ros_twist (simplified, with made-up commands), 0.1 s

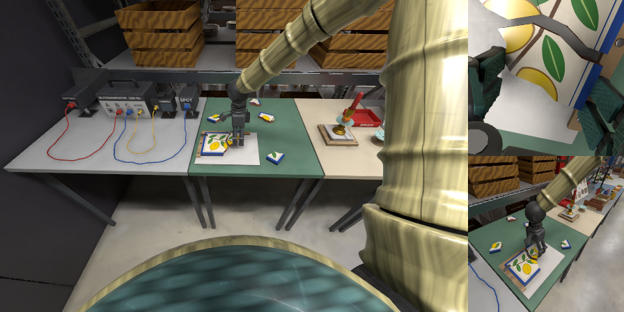R 729 -118 40, 1 -1 -100, 99 -17 1, 86. Camera 128 -11 576, 66 -9 -74, -14 -99 0

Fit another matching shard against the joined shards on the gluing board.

twist: {linear: {x: 0.011, y: 0.015, z: -0.029}, angular: {x: 0.00, y: 0.00, z: 0.00}}
gripper: {position: 0.072}
